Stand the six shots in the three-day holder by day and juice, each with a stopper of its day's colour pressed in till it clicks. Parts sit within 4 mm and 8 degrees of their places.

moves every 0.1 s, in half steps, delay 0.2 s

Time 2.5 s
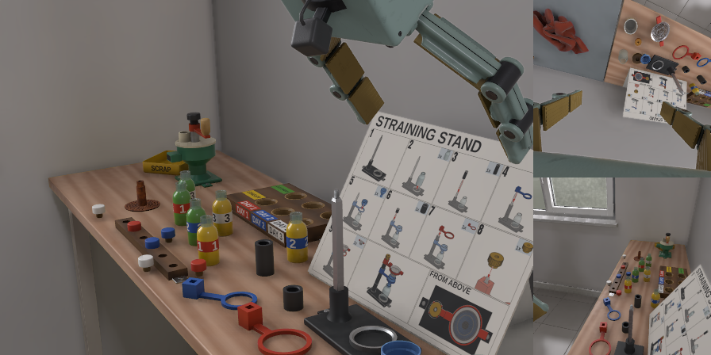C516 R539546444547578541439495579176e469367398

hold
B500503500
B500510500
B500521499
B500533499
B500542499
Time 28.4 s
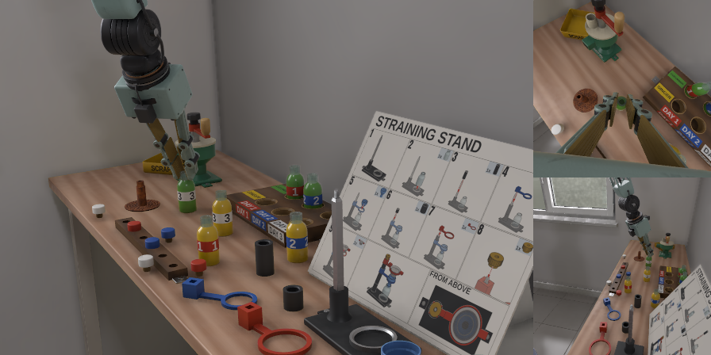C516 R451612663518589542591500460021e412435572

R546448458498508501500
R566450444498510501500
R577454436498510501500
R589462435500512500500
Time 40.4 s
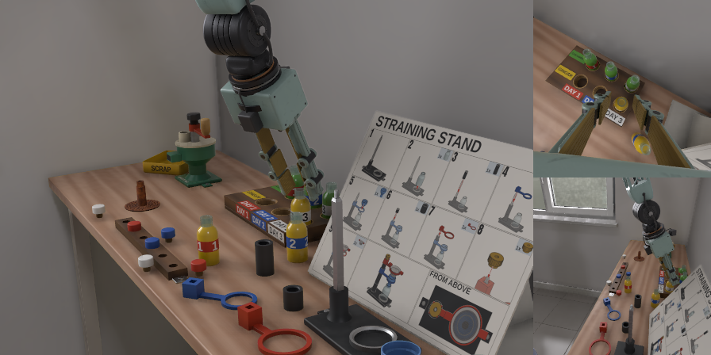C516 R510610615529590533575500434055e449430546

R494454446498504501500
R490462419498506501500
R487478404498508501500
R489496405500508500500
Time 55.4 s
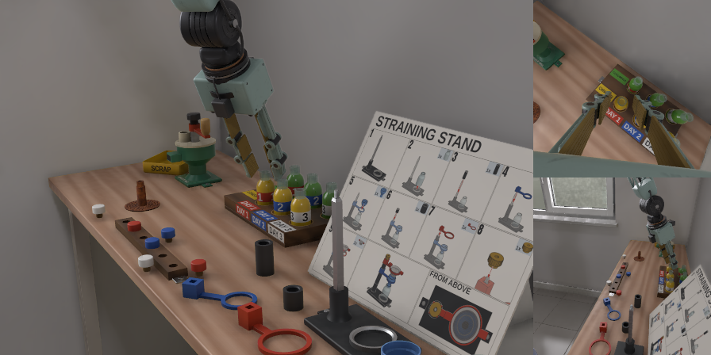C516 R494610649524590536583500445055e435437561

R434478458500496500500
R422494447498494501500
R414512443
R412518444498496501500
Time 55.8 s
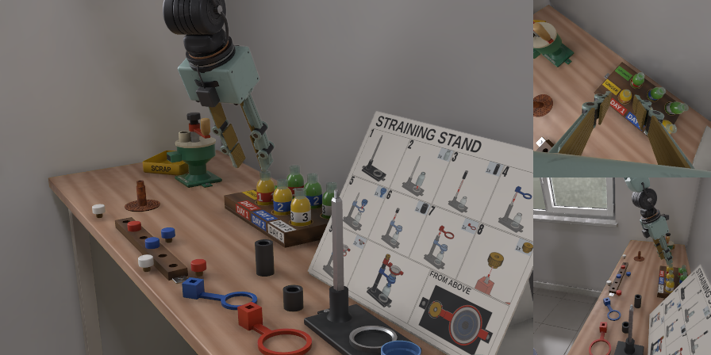C516 R483603642524590537584500446055e429425558

R413524446498494501500
R416528446498494501500
R416530446497494502500
R419532447497494502500
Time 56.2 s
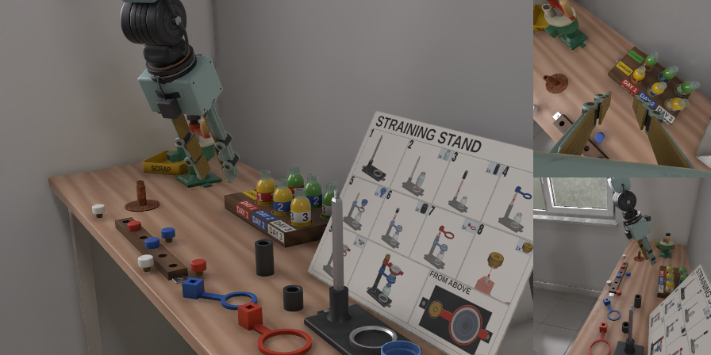C516 R466607630523589539586500449055e423422559

R431532453497494502500
R443532464500494503500
R461528476
R477524484
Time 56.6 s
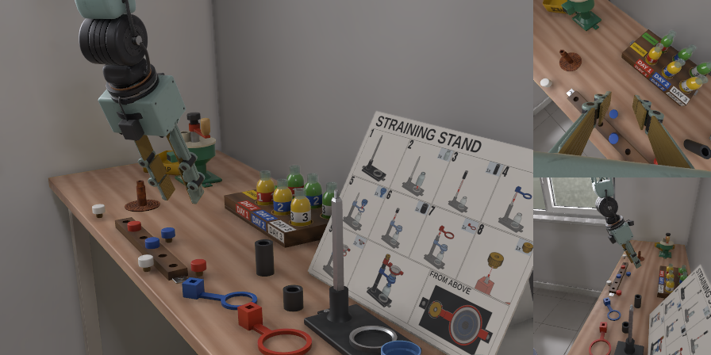C516 R450613619522589539588499453055e419423562

R488516494
R496508498
R500504500
hold
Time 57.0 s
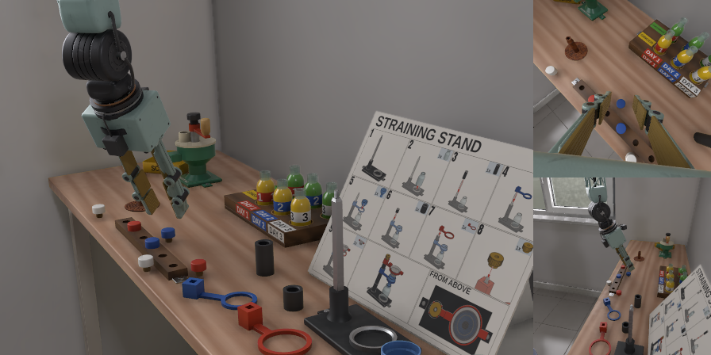C516 R446617616521589540589500453055e418426564

hold
hold
R501512502
R501526502
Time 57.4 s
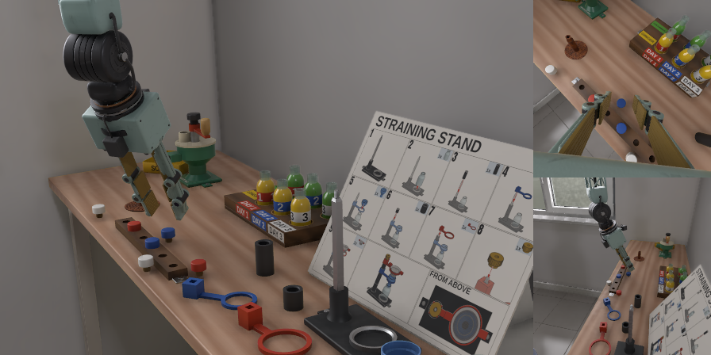C516 R446618616520590539589500454055e419426564

R500538500
R499538498500500500460
R499530498500500500460
R500518500500500500460
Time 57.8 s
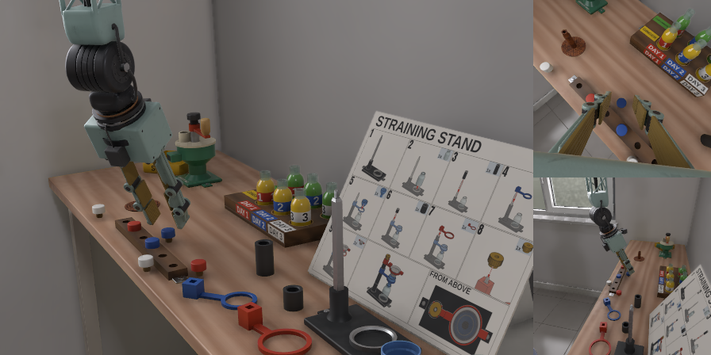C516 R446624616520590539589500454055e420432567

R500506500500500500460
R500502500500500500468
hold
hold
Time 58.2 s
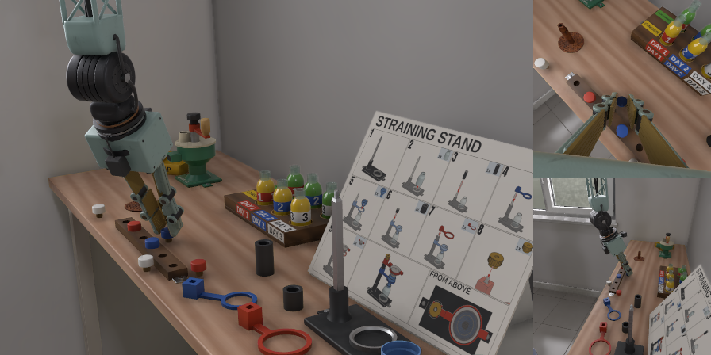C516 R446626616520590539589500454025e420434568

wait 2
R500488500
R503472500
R513450505
R530438511500502500500
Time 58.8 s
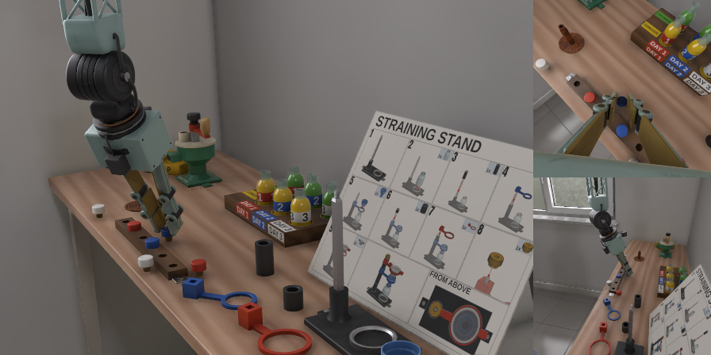C516 R446625616520590539589500454024e420433568

R554436518498506501500
R575442523498508501500
R587452527498508501500
R592456531500508497500
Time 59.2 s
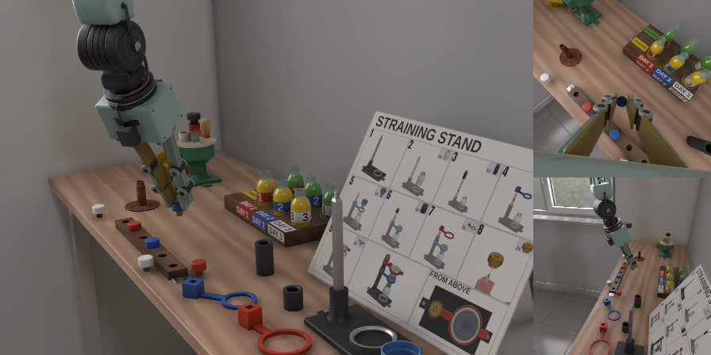C516 R454613619521590538587500451024e421423562

R592462531502508496500
R592468531502508496500
R594470529503510498500
R595472531502508499500
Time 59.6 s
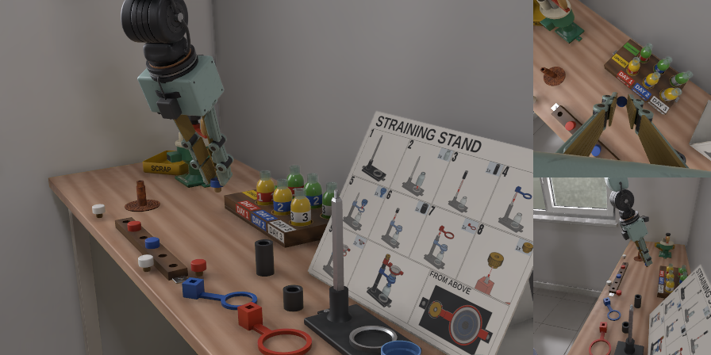C516 R475603626523590536584500446024e429419554

R598476532502508499500
R598478532503508498500
R599480530503508498500
R600484528503506498500
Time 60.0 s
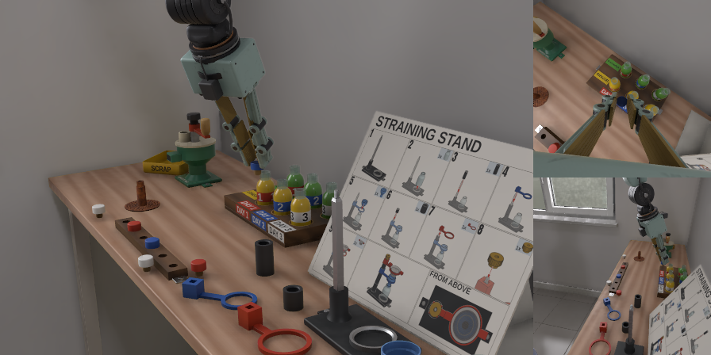C516 R493598632525591534581500442024e434421552

R589494526502506496500
R575502520504506495500
R549510514
R530518508502502496500
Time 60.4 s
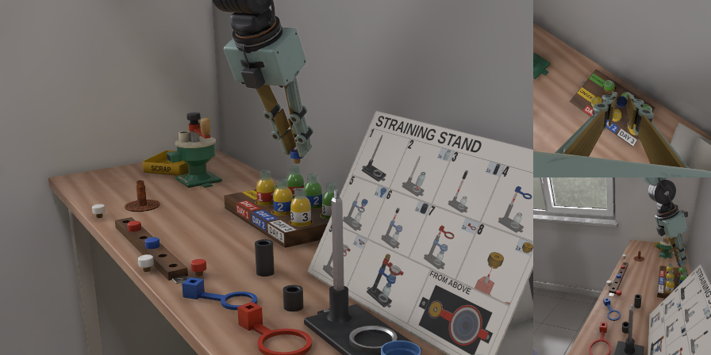C516 R512596638526591533579500438024e442428550

R514516502
R504508499
hold
hold
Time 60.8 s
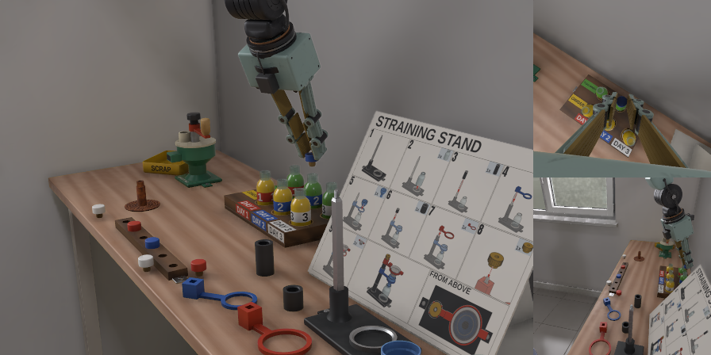C516 R518598640528590534578500437024e445433551

hold
R500510500
R500518500
R500522500
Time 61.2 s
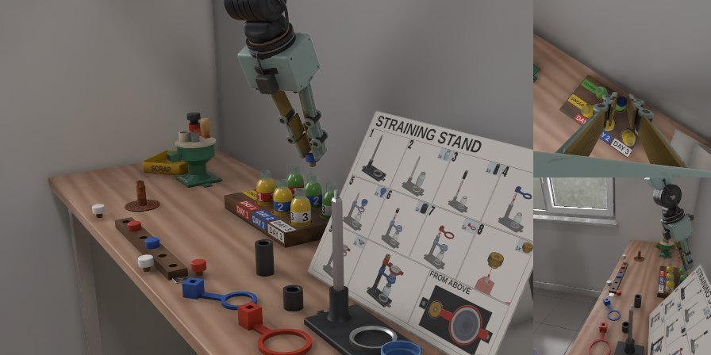C516 R518599640528590534578500437024e445434551

R499520498
R499520498
R500522500
R500522500
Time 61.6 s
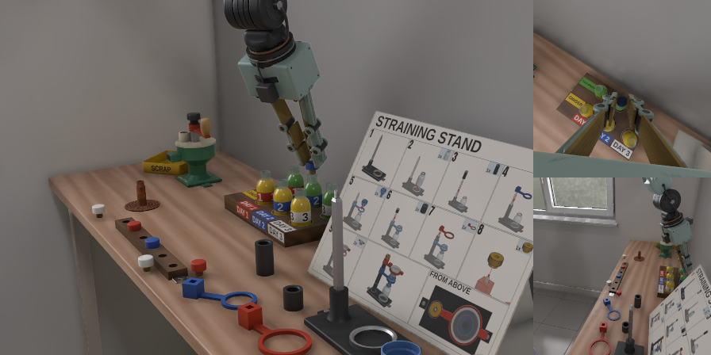C516 R518604639528590534578500437024e446437553

R500522500
R500520500
hold
hold
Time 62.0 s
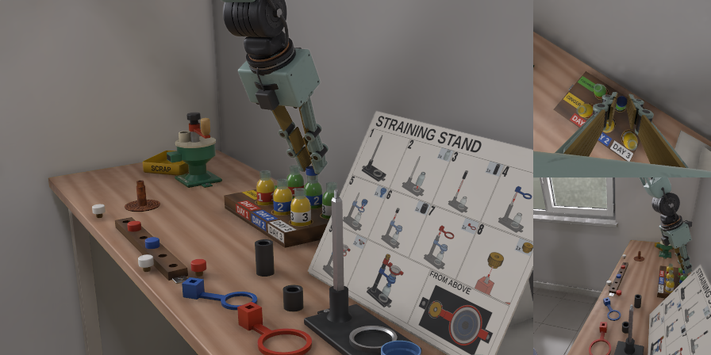C516 R518605640529589535578500437024e447438553

R500526500
R500532500
R500538500
R500540500
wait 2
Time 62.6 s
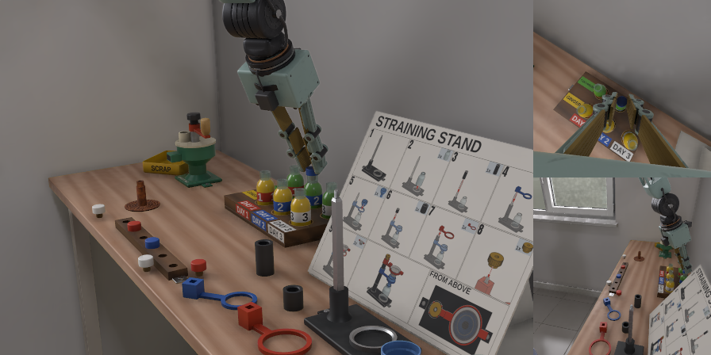C516 R518606639529589535578500437024e447438553

R501530502
R501522502498500504530
R501514502
R500506500
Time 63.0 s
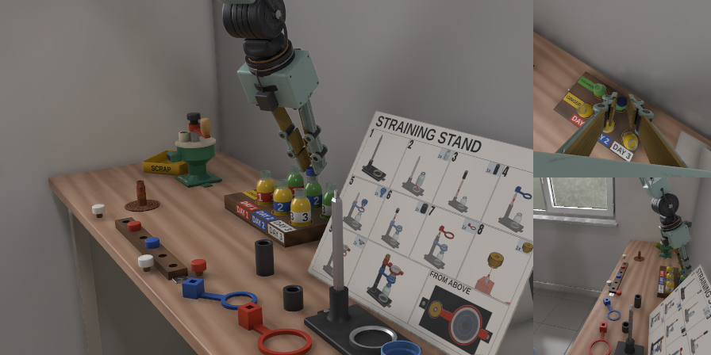C516 R518606639529589535578500437024e447438553

R498488501
R500484500
hold
hold
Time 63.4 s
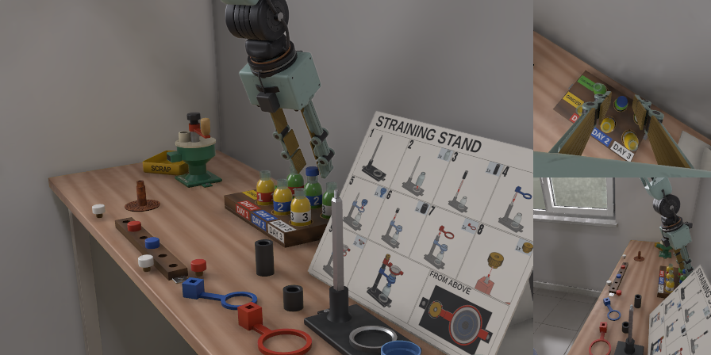C516 R517605640528590534578500437055e447438553

hold
hold
R495488496
R489476488
